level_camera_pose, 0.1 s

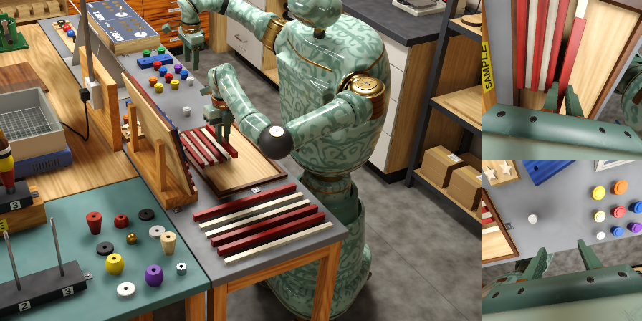R -142 941 1937, 0 100 0, -47 -1 88, 60. L -23 1033 1597, 1 100 -1, 88 -1 48, 15. Base. Camera 1101, 2 57 82, 100 -3 0
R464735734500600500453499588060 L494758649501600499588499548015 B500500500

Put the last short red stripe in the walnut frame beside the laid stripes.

L493759658501600500588499548000
